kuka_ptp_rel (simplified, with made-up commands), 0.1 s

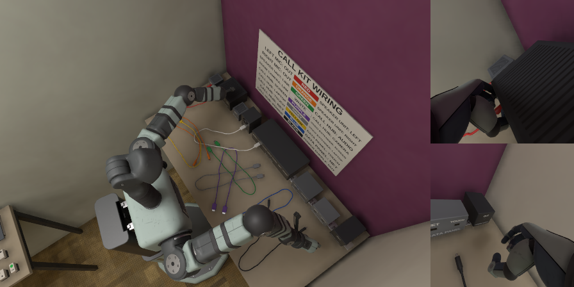R joints 122 0 -8 106 14 18 60, 547 -314 119, 22 16 -96, 57 -82 -1, 14, tips 14 21 90, 15 58 91, 6 37 62, -8 34 55. L joints 94 41 26 57 49 5 41, 509 582 40, 21 4 -98, 16 -99 -1, 5, tips 12 -27 90, 15 -52 93, 6 -38 52, -9 -37 47. Torso joints 812. Base. Camera 238 -322 1411, 9 42 -91, 91 -39 -9

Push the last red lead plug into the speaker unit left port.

R: PTP_REL {A1 -3.56, A2 -2.20, A3 3.04, A4 -3.06, A5 6.22, A6 -3.45, A7 8.59}
R: GRIP(13.9)
L: PTP_REL {A1 1.97, A2 1.04, A3 -0.32, A4 2.53, A5 0.67, A6 1.07, A7 0.10}
L: GRIP(11.1)
L: SET_thumb({thumb_x 1.0, thumb_y -1.3, thumb_z 0.0})
L: SET_index({index_x 0.0, index_y -1.3, index_z -1.0})
L: SET_middle({middle_x 0.0, middle_y 0.0, middle_z 2.0})
L: SET_ring({ring_x 0.0, ring_y 0.0, ring_z 2.0})
